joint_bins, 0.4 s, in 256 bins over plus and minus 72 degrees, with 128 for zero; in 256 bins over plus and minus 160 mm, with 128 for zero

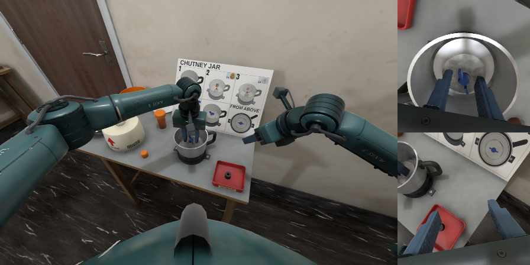R joints 44 57 -44 128 -124 77 30, 459 -194 171, 52 26 -82, 46 -89 1, 70. L joints 79 10 -88 67 -100 86 -132, 531 17 88, 0 0 -100, 17 99 0, 34. Torso joints 399. Base. Head -1 44. Camera 111 -2 531, 72 -2 -70, -3 -100 0

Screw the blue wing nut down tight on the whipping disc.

128 128 128 128 128 128 128 162 135 131 131 134 132 135 131 78 128 128 128 128 128 128
